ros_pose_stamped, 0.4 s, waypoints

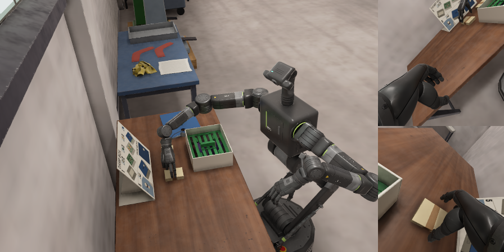R 619 -185 54, 0 1 -100, 27 96 0, 96, tips 15 -9 124, 24 103 125, 7 103 125, -10 41 66, -21 40 60. L 310 388 214, 0 0 -100, -90 44 0, 40, tips 15 -19 125, 21 -74 125, 4 -75 125, -12 -75 121, -28 -76 109. Base. Camera 1015 1189 1356, -29 -76 -58, -91 40 -7
right_pose: {position: {x: 0.6192, y: -0.1855, z: 0.0542}, orientation: {x: -0.138, y: -0.990, z: -0.002, w: 0.003}}
right_gripper: {position: 0.0960}
right_thumb: {thumb_x: 0.0152, thumb_y: -0.0095, thumb_z: 0.1239}
right_index: {index_x: 0.0238, index_y: 0.1034, index_z: 0.1250}
right_middle: {middle_x: 0.0066, middle_y: 0.1033, middle_z: 0.1249}
right_ring: {ring_x: -0.0099, ring_y: 0.0407, ring_z: 0.0663}
right_little: {little_x: -0.0211, little_y: 0.0396, little_z: 0.0595}
left_pose: {position: {x: 0.3102, y: 0.3881, z: 0.2139}, orientation: {x: 0.530, y: -0.848, z: 0.001, w: 0.002}}
left_gripper: {position: 0.0404}
left_thumb: {thumb_x: 0.0148, thumb_y: -0.0191, thumb_z: 0.1247}
left_index: {index_x: 0.0213, index_y: -0.0744, index_z: 0.1253}
left_middle: {middle_x: 0.0040, middle_y: -0.0745, middle_z: 0.1250}
left_ring: {ring_x: -0.0123, ring_y: -0.0746, ring_z: 0.1214}
left_little: {little_x: -0.0278, little_y: -0.0764, little_z: 0.1087}
base: {forward: 0.0000, left: 0.0000, turn_left: 0.000}

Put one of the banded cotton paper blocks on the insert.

right_pose: {position: {x: 0.6187, y: -0.1855, z: 0.0521}, orientation: {x: -0.138, y: -0.990, z: -0.002, w: 0.002}}
right_gripper: {position: 0.0955}
right_thumb: {thumb_x: 0.0155, thumb_y: -0.0095, thumb_z: 0.1240}
right_middle: {middle_x: 0.0065, middle_y: 0.1027, middle_z: 0.1257}
right_ring: {ring_x: -0.0099, ring_y: 0.0408, ring_z: 0.0658}
right_little: {little_x: -0.0213, little_y: 0.0396, little_z: 0.0593}
left_pose: {position: {x: 0.3102, y: 0.3884, z: 0.2138}, orientation: {x: 0.530, y: -0.848, z: 0.001, w: 0.002}}
left_gripper: {position: 0.0405}
left_middle: {middle_x: 0.0038, middle_y: -0.0751, middle_z: 0.1251}
left_little: {little_x: -0.0285, little_y: -0.0764, little_z: 0.1092}
base: {forward: 0.0001, left: -0.0002, turn_left: 0.000}
